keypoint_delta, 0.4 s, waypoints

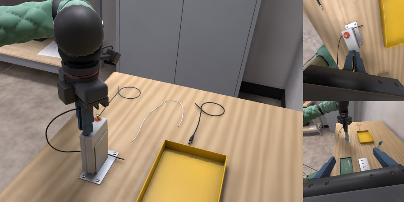R -231 256 137, 41 46 79, 91 -21 -35, 110. L -114 417 524, 0 100 0, 63 0 -78, 8. Camera 553, 3 55 83, 100 -6 0

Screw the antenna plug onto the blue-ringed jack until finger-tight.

R500500500500500500500500500 L500500500490500504510500498
